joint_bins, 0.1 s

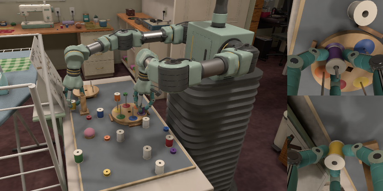R joints 89 8 -97 37 -115 90 57, 705 -127 56, 15 2 -99, -58 81 -8, 25, tips 0 -20 146, 18 11 146, -18 11 146. L joints 93 19 -99 119 -127 98 125, 402 29 65, 8 -1 -100, 58 81 3, 26, tips 0 21 147, 18 -10 146, -19 -11 146. Torso joints 368. Base. Camera 723 910 638, -31 -82 -48, -94 34 2

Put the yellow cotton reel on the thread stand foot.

135 129 127 131 129 135 126 19 128 128 128 128 128 128 128 128 128 129 128 129 128 129 128 128 53 128 129 128 129 128 128 127 128 128 128 128 128 128
